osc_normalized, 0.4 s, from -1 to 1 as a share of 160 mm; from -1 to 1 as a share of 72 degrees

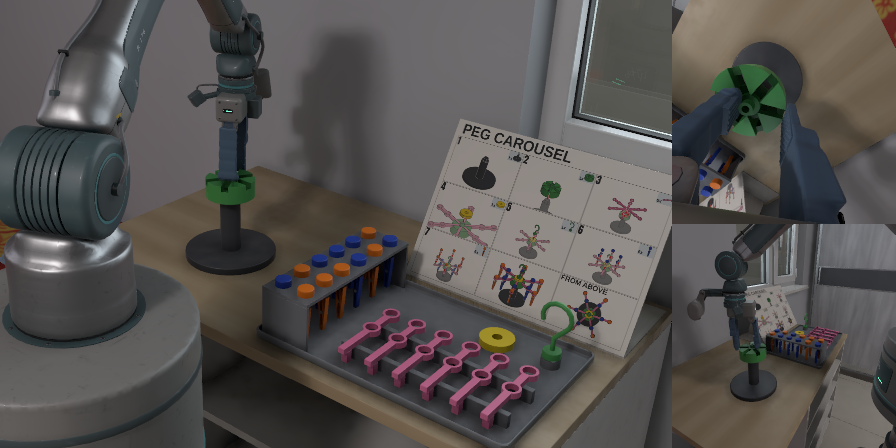R 648 135 163, -2 0 -100, 96 29 -2, 52. Base. Camera -744 -704 835, 82 37 -44, 43 -90 3

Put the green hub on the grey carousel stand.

[0.002, 0.003, -0.049, 0.000, 0.000, 0.000, 0.06, 0.000, 0.000, 0.000]
